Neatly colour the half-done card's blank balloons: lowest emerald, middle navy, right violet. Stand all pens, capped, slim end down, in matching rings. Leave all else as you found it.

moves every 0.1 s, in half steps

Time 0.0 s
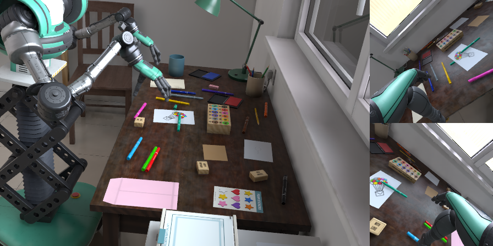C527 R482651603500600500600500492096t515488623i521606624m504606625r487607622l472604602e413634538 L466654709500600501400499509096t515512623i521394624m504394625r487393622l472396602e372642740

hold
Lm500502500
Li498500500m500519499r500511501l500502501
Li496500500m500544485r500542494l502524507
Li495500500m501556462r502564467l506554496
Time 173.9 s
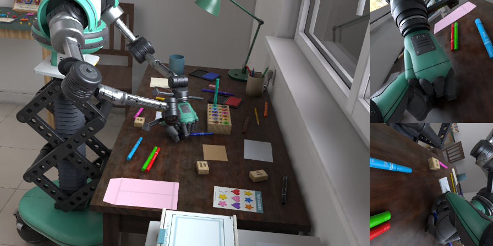C527 R507697608541590517460501591003t517534605i519560603m506543573r490540565l479539559e434618542 L513698612500600498460502592000t513461603i519442604m507455562r490457556l478459551e464642708

Rt500495502i497509508r500500501l500500502
Ri497508508
Rt501496502i497507508
Rt501496502i496506507 L477524495
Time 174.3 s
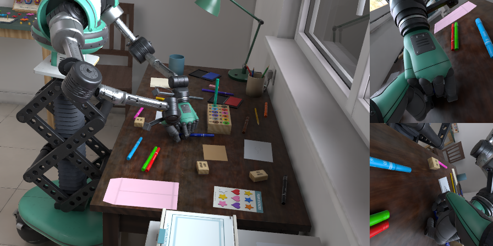C527 R507697608541590517459501591009t517530606i519566606m506543574r490540566l479539560e434619542 L513698612500600498461502592000t511460603i519442604m507455562r490457556l478459551e464642708

R528498502500504500500
Ri496504506
hold
R522500499i497503505 Lt512480487i504519489
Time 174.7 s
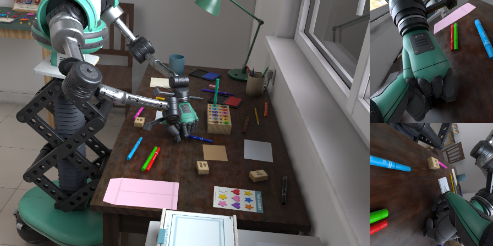C527 R508697608541589518459501591012t518528607i517567608m506543574r490540566l479539560e434619542 L513699612498600498461501592000t508460603i519445604m507455562r490457556l478459551e464642707

R507500493500508503500i497503505
R492500486t499501499i497502504l499500500
R476502480497508507500t500502499
R467502477i498501502l499500499
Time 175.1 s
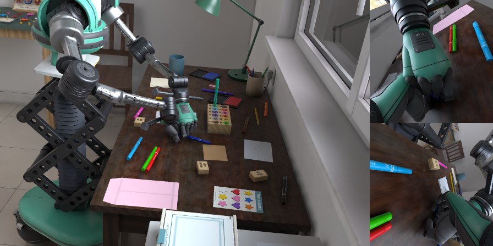C527 R506696607543589517461502592013t518527607i517567611m506543574r490540566l479539561e431617540 L511698611497600498462501592000t507461603i520446604m507455562r490457556l478459551e463642707

R461504476i498500501
R463506480t500501500i499498499
R470506485i499498498
R476504487i499498498
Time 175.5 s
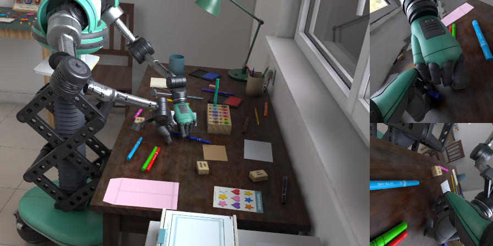C527 R499696602542590515463502593011t518529607i517567611m506543574r490540566l478539560e426613537 L511699611500600498461502592000t507461603i520446603m507455562r490457556l478459551e463642707

R485502493i499498498
R495502496i499498498
Ri500499498
hold
L493522505t511484491i503513493
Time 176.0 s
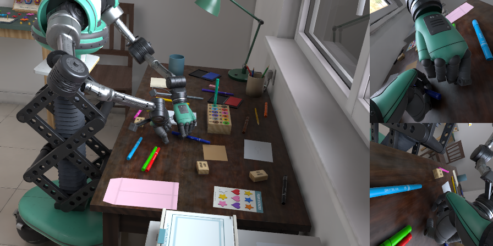C527 R497696601541590515463502593010t518529607i517565608m506543574r490540566l478539560e425613537 L511699611501600498461502592000t507461603i520446603m507455562r490457556l478459551e463642708

L493518505t504494498i501505498
R500498497500498500500t500497500i500503500 L493514505t500501500i500499500
R500490497500496500500 L495508503t500501500
R502482499500494500500 L498502504t501502500i500498500
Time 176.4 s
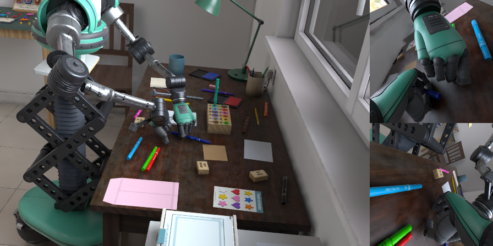C527 R497695601541590515461502592013t518528606i517567608m506543574r490540566l478539560e425612536 L511699611500600499461501592000t505462602i520445603m507455562r490457556l478459551e463642708

R500474500 L510492507t501503500
R501474502501498502500 L525484511t502507501i499494501m500500502r500501501l500501501
R510482507497500510500 L551480520t507512504i498489503m500501506r500501502l500501504
R522492517493502517500 L569486527t510511504i497488504m500501509r500502506l500501503
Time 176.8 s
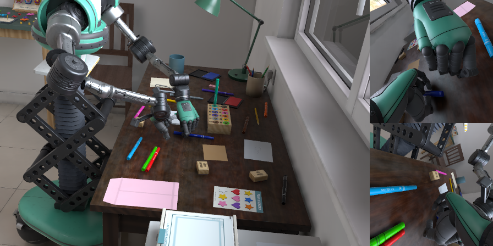C527 R497691602538591516460501592014t518527607i517568608m506543574r490540566l478539560e425611536 L515696614500600500462500592007t508469604i519439604m507456565r490458557l478459552e465640708

R527498520490502524500e552518522 L576494531t508505502i498494503m500501507r500501504l501501506
R528500522490502524500 L571496528m500500506r500503504
R525500521490502524500 L544498517t502498500r500502503l501501504
R523500523490502524500 Lt501499500r500501503
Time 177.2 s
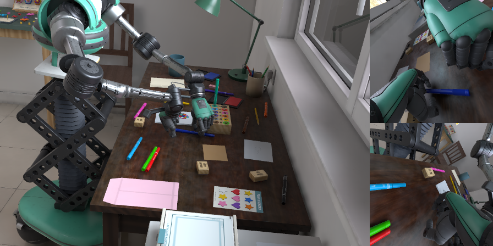C527 R502691606523597509461501592014t518527607i517568608m506543574r490540566l478539560e436615541 L529695619500600499462500592015t516474606i517433607m507457573r490461562l479461558e469636706

R525500521490502524500
R525500521492502523500 Lr500500502l500500501
R525502521492502523500 Lr500499502
R524502520492502523500
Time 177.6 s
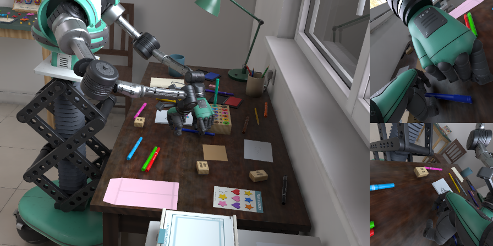C527 R506691609508600504462500592014t518527607i517568608m506543574r490540566l478539560e447619549 L529695619500600500462501592014t517474606i517433607m507456574r490461565l478461559e469636706

R517500513493500515500
L500500500
R498500501500500500500
hold
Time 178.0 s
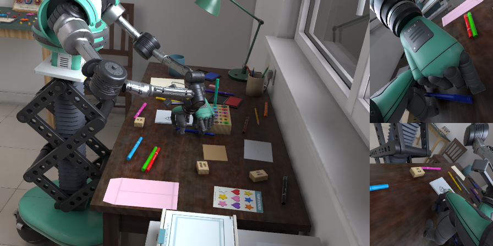C527 R508691612500600500462500592014t518527607i517568608m506543574r490540566l478539560e451620553 L529695619500600500462500592014t517474606i517433607m507456574r490460566l478461560e469636706

hold
hold
hold
hold
